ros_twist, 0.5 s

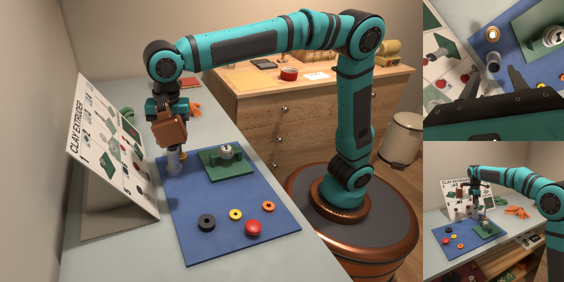R 803 -15 137, -1 0 -100, -95 31 1, 60. Camera 909 615 578, -28 -77 -58, -94 34 1

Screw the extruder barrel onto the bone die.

twist: {linear: {x: -0.002, y: -0.001, z: -0.045}, angular: {x: 0.00, y: 0.00, z: 0.00}}
gripper: {position: 0.060}
